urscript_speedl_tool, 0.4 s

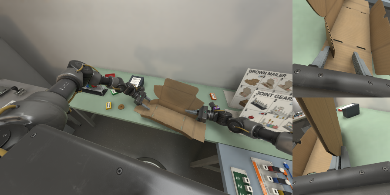R 292 597 363, -86 27 43, 45 4 89, 3. L 28 632 433, 76 57 -30, -36 0 -93, 60. Base. Camera 661, 0 78 63, 100 0 0

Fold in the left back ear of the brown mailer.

speedl(in_tool([0.000, 0.000, 0.000, 0.00, 0.00, 0.00]), a=5) # right
rq_move(255) # right
speedl(in_tool([0.079, 0.040, 0.111, -0.15, 0.01, 0.12]), a=5) # left
rq_move(117) # left
set_base([0.000, 0.000, 0.000])
